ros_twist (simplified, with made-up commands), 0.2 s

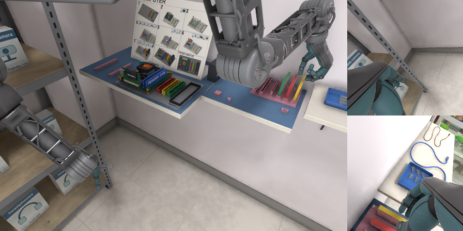R 382 -640 986, 25 20 -95, -41 -86 -29, 15, tips 15 32 124, 24 62 125, 6 62 125, -10 40 66. L 75 111 632, -1 0 -100, -88 -48 1, 96, tips 15 12 123, 21 -106 124, 4 -106 125, -13 -107 122. Camera -371 -267 1364, 76 11 -64, 15 -99 0

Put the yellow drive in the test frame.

right_twist: {linear: {x: 0.001, y: -0.018, z: -0.016}, angular: {x: 0.01, y: -0.05, z: -0.11}}
right_gripper: {position: 0.016}
right_thumb: {thumb_x: 0.000, thumb_y: 0.000, thumb_z: 0.000}
right_index: {index_x: 0.000, index_y: 0.000, index_z: 0.000}
right_middle: {middle_x: 0.000, middle_y: 0.000, middle_z: 0.000}
right_ring: {ring_x: 0.000, ring_y: 0.000, ring_z: 0.000}
left_twist: {linear: {x: 0.000, y: 0.000, z: 0.000}, angular: {x: 0.00, y: 0.00, z: 0.00}}
left_gripper: {position: 0.096}
left_thumb: {thumb_x: 0.000, thumb_y: 0.000, thumb_z: 0.000}
left_index: {index_x: 0.000, index_y: 0.000, index_z: 0.000}
left_middle: {middle_x: 0.000, middle_y: 0.000, middle_z: 0.000}
left_ring: {ring_x: 0.000, ring_y: 0.000, ring_z: 0.000}
